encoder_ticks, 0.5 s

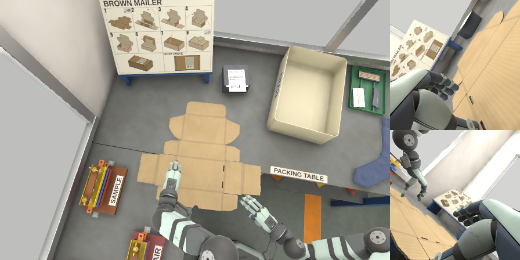R joints 79 32 38 121 -71 33 -123, 456 -4 889, 54 53 -66, 57 34 75, 78, tips 13 -6 105, 18 84 105, 3 85 105, -10 86 102. L joints 107 -18 -44 98 -45 49 -3, 611 253 867, 40 1 -92, -89 26 -38, 56, tips 13 -6 105, 17 -74 106, 3 -76 105, -10 -76 102. Torso joints 708. Base. Camera 458 186 1827, 33 -2 -94, -8 -100 0
2947,2417,2476,3425,1243,2419,654,78,13,-6,105,18,84,105,3,85,105,-10,86,102,3265,1839,1542,3167,1535,2609,2009,56,13,-6,105,17,-74,106,3,-76,105,-10,-76,102,708,0,0,2048

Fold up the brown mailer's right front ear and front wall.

2888,2360,2473,3289,1250,2327,730,78,13,-7,105,18,85,105,3,85,105,-11,86,102,3271,1925,1572,2933,1460,2240,1966,55,13,-5,104,17,-74,105,3,-74,105,-10,-74,102,708,0,0,2048
